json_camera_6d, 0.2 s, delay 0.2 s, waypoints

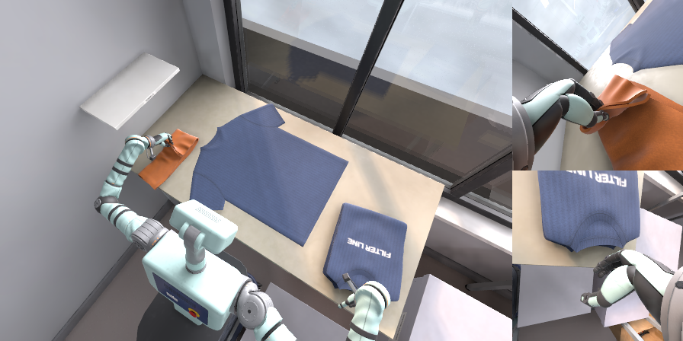R 313 468 895, -51 61 61, 80 10 59, 43, tips 13 12 104, 18 67 105, 3 67 105. L -439 -137 1313, 19 26 95, -60 80 -10, 1, tips 14 -30 105, 18 -44 106, 4 -43 104. Base. Camera 1151, -3 -46 -89
{"right": {"position": [0.313, 0.468, 0.895], "rotation": [-0.298, -0.788, 0.538, 0.805, 0.095, 0.586], "gripper": 0.043, "thumb": [0.013, 0.012, 0.104], "index": [0.018, 0.067, 0.105], "middle": [0.003, 0.067, 0.105]}, "left": {"position": [-0.439, -0.137, 1.313], "rotation": [0.780, 0.543, -0.310, -0.596, 0.797, -0.103], "gripper": 0.001, "thumb": [0.014, -0.030, 0.105], "index": [0.018, -0.044, 0.106], "middle": [0.004, -0.043, 0.104]}, "base": [0.000, 0.000, 0.000]}

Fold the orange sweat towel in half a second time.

{"right": {"position": [0.313, 0.467, 0.895], "rotation": [-0.300, -0.786, 0.540, 0.810, 0.089, 0.580], "gripper": 0.042, "thumb": [0.013, 0.012, 0.104], "index": [0.018, 0.067, 0.105], "middle": [0.003, 0.067, 0.105]}, "left": {"position": [-0.461, -0.107, 1.298], "rotation": [0.787, 0.534, -0.310, -0.593, 0.794, -0.137], "gripper": 0.000, "thumb": [0.019, -0.070, 0.080], "index": [0.015, -0.016, 0.090], "middle": [0.004, -0.031, 0.097]}, "base": [0.000, 0.000, 0.000]}
